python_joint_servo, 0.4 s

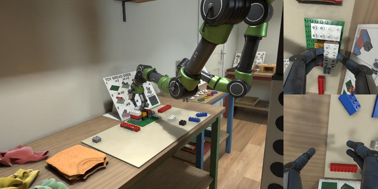R joints 0 3 110 -40 -101 -113, 483 -287 901, 0 1 -100, -19 98 1, 74, tips 0 -46 146, 12 45 147, -12 45 147. L joints -21 29 73 -13 -67 -159, 658 15 891, -6 0 -100, 100 -3 -6, 26, tips 0 21 144, 12 -22 146, -12 -22 146. Torso joints 656. Base. Camera -192 996 1317, 62 -74 -26, -77 -63 -4
right.servo_j([-0.006, 0.055, 1.921, -0.695, -1.769, -1.968])
right.gripper.move(0.074)
right.move_thumb(0.000, -0.046, 0.146)
right.move_index(0.012, 0.045, 0.147)
right.move_middle(-0.012, 0.045, 0.147)
left.servo_j([-0.374, 0.498, 1.279, -0.221, -1.170, -2.772])
left.gripper.move(0.026)
left.move_thumb(0.000, 0.021, 0.144)
left.move_index(0.012, -0.022, 0.146)
left.move_middle(-0.012, -0.022, 0.146)
torso.move(0.656)
base.move(0.000, 0.000, 0.000)

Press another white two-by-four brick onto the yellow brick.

right.gripper.move(0.075)
right.move_index(0.012, 0.046, 0.147)
right.move_middle(-0.012, 0.046, 0.147)
left.servo_j([-0.370, 0.498, 1.267, -0.228, -1.161, -2.777])
left.gripper.move(0.011)
left.move_thumb(0.000, 0.007, 0.139)
left.move_index(0.012, -0.010, 0.143)
left.move_middle(-0.012, -0.010, 0.142)
